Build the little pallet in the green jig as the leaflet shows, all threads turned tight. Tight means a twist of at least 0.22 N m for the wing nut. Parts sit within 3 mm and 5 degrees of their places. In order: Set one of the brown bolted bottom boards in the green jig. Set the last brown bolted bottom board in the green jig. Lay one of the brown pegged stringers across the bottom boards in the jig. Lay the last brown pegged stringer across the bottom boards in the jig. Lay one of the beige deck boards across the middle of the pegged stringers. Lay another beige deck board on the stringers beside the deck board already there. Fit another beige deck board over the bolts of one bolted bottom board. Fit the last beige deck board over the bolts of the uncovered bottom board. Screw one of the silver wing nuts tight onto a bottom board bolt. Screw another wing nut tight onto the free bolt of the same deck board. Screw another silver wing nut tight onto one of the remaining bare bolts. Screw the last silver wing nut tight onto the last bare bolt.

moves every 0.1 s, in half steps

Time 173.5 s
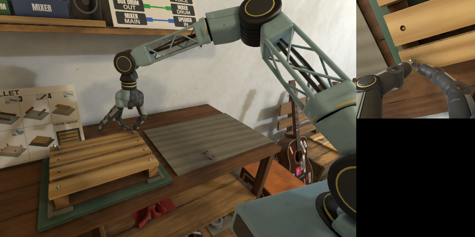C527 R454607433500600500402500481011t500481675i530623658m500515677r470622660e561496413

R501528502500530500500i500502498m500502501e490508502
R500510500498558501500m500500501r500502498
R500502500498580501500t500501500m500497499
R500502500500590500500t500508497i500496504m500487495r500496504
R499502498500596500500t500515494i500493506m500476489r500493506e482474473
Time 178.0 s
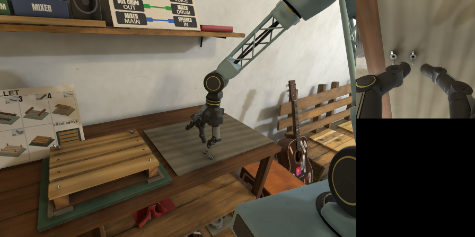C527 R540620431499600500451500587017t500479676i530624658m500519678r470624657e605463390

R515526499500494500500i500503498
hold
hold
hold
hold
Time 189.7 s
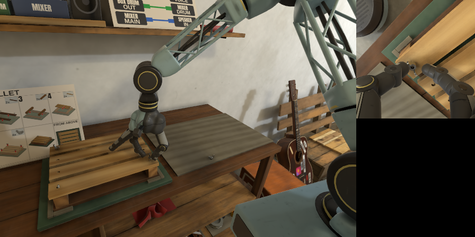C527 R479608387500600500403500525022t500476676i530625657m500521678r470624657e573469392

R458500473500486500500
R447500494500486500500
R456502526500488500500t500502499
R476498545500488500500t500503499
R498484537500488500500t500503499
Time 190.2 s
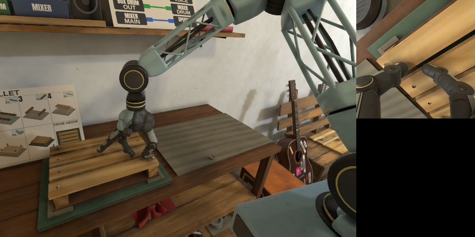C527 R470607390500600500401500514022t500476676i530625657m500521678r470624657e566474396

R516474515500488500500t500503499
R541478496501486502500t500501500e544480493
R560492491500486500500t500500501e550478492
R550514492500488500500e532490501
R523526492500488500500t500499500e507504508
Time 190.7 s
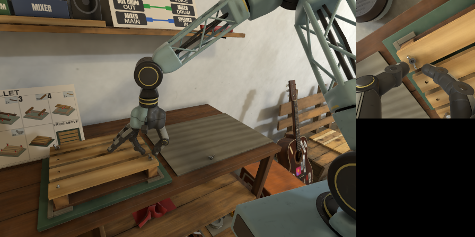C527 R480606389500600500400500503021t500477676i530625657m500521678r470624657e576471395

R497522475500488500500e488510507
R485510459499488498500
R467500461500486500500
R450500480500486500500
R452500513500488500500
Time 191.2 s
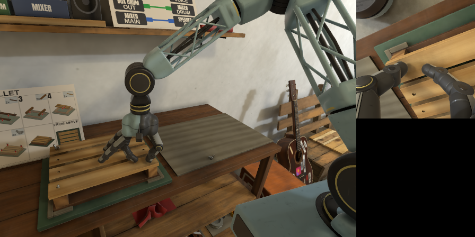C527 R473608383500600500400500491024t500474676i530625657m500521678r470624657e570474396

R466498536500488500500t500503499
R489486534500488500500
R512474521500488500500t500503500e526498508
R541478508501488502500e547486500
R560492506501486502500t500500501e553482500
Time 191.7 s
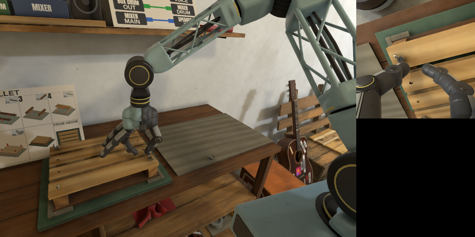C527 R475604389500600500402500480020t500478676i530625657m500521678r470624657e572475399

R549512506500486500500t500499500e536492504
R525526497499488498500e508508510
R504524475499488498500e489510506
R495510457500488500500e483500495
R477498453500486500500e470502494
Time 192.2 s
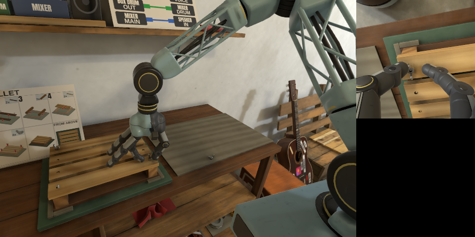C527 R480608384500600500405500469023t500475676i530625657m500521678r470624657e575475400

R459500468500488500500e460514502
R449502499500488500500e464526513
R458498526500488500500e477528519
R479486531t500504499e500514513
R503474526e520494501
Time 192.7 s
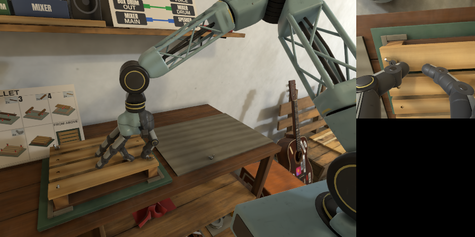C527 R471606385501600500408500461021t500477675i530625657m500521678r470624657e569479402

R537478521e544482497
R556488520t500499500e554478495
R544498516e540486498
R518500508
hold
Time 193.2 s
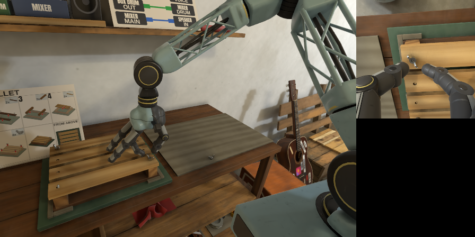C527 R479604389500600500408500461022t500476675i530625657m500521678r470624657e578476401

hold
R504514499
R507528495500498500500
R506524476500494500500
R501508457500488500500
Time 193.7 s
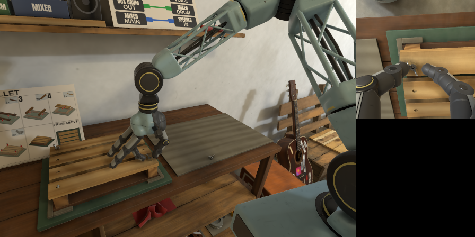C527 R480608386500600500409500459022t500476676i530625657m500521678r470624657e577477402

R484500450500484500500e477502496
R465500462500484500500t500501500e465514504
R452502492500484500500t500503500e464526513
R453498517500484500500e475528518
R475486526500484500500e497516514
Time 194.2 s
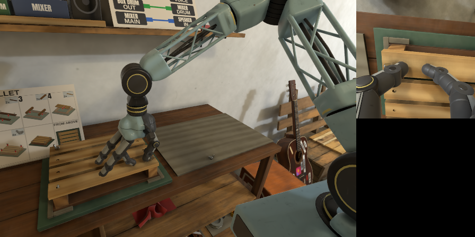C527 R472608382501600500416501446022t500476676i530625657m500521678r470624657e570480403

R501474521501484502500t500503499e522500507
R534476524501484502500t500501500e547490506
R551490530500484500500t500499500e555492510
R542514527500486500500e537504514
R522528509500486500500e512514515
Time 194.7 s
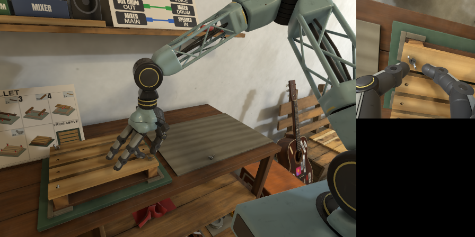C527 R479606388500600500424500435021t500477676i530625657m500521678r470624657e579480406

R514522480500484500500e502506506
R515508458500484500500e498494494
R502500448502484499500e484494491
R479500452500486500500
R457502475499486498500
